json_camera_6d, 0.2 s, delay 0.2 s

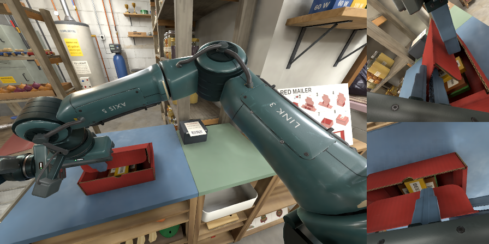R -240 132 361, -8 65 76, -97 12 -20, 0. L -290 108 391, 88 -7 46, 9 100 -3, 6. Base. Camera 406, 0 -86 -51
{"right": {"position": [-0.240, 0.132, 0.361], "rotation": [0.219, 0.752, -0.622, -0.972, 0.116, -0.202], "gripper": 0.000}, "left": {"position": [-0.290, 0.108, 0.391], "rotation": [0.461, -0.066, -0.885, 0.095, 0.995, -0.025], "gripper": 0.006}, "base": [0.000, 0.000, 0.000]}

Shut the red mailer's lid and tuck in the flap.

{"right": {"position": [-0.234, 0.150, 0.352], "rotation": [0.218, 0.756, -0.618, -0.972, 0.113, -0.204], "gripper": 0.000}, "left": {"position": [-0.287, 0.132, 0.394], "rotation": [0.481, 0.177, -0.859, 0.036, 0.975, 0.221], "gripper": 0.001}, "base": [0.000, 0.000, 0.000]}
